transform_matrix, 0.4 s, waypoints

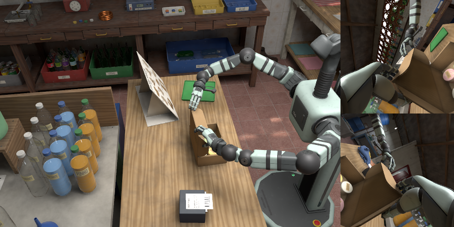R 642 -114 1015, 40 54 -74, 14 76 63, 67, tips 10 2 106, 17 81 106, 4 82 105, -11 79 103. L 638 106 1016, 43 -51 -74, -20 75 -63, 65, tips 10 -4 105, 18 -82 106, 3 -82 105, -11 -79 103. Base. Camera 831 1120 2069, -4 -75 -65, -99 9 -5
right matrix: -0.905 0.143 0.402 0.642 0.361 0.760 0.541 -0.114 -0.228 0.634 -0.739 1.015; gripper: 0.067; thumb: 0.010 0.002 0.106; index: 0.017 0.081 0.106; middle: 0.004 0.082 0.105; ring: -0.011 0.079 0.103
left matrix: -0.879 -0.204 0.430 0.638 -0.424 0.748 -0.511 0.106 -0.218 -0.631 -0.744 1.016; gripper: 0.065; thumb: 0.010 -0.004 0.105; index: 0.018 -0.082 0.106; middle: 0.003 -0.082 0.105; ring: -0.011 -0.079 0.103
base: 0.000 0.000 0.000

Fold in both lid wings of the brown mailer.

right matrix: -0.884 0.293 0.365 0.638 0.463 0.661 0.590 -0.107 -0.068 0.690 -0.720 1.013; gripper: 0.065; thumb: 0.012 0.002 0.107; index: 0.017 0.080 0.107; middle: 0.003 0.082 0.106; ring: -0.011 0.078 0.103
left matrix: -0.848 -0.350 0.399 0.636 -0.527 0.637 -0.563 0.100 -0.057 -0.687 -0.724 1.012; gripper: 0.063; thumb: 0.013 -0.004 0.105; index: 0.018 -0.080 0.106; middle: 0.003 -0.080 0.105
